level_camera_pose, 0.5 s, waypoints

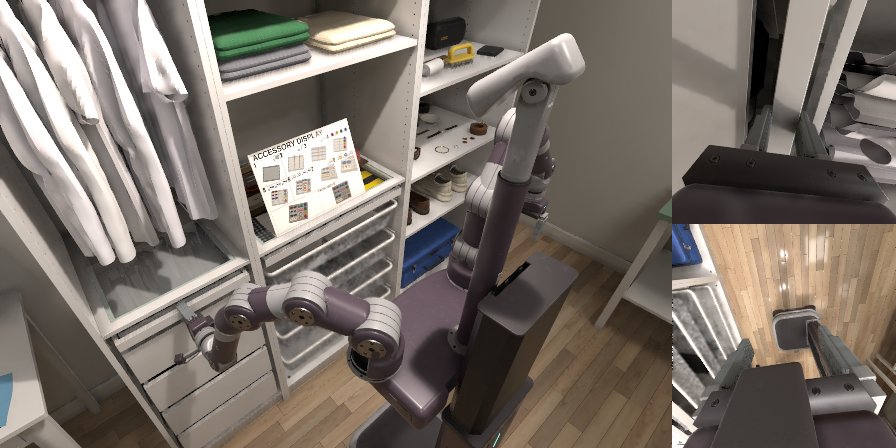R 550 803 946, 0 100 -1, 68 -1 -73, 94. L -503 952 766, -70 0 71, 0 -100 0, 34. Base. Camera 959, -2 63 78, 100 4 0
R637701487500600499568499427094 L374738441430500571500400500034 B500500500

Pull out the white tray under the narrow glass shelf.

R638701486500600499568500427094 L406738403430500571500400500000
